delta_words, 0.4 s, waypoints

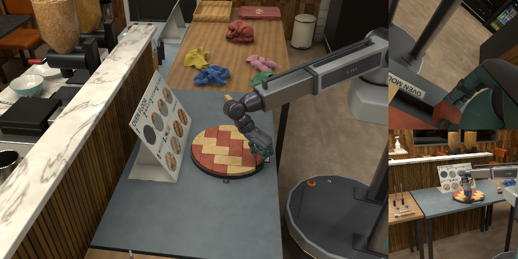R 241 885 1033, 0 100 0, 96 0 -29, 19, tips 13 30 121, 24 62 123, 7 65 122, -8 28 64, -17 31 56. Base. Camera 1745, -1 59 81, 100 2 0

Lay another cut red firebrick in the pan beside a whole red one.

R right 2 down 15 away 2 tipaway 0 close 15t505523491i498488497m499489495r500500500l500500501 B500500500
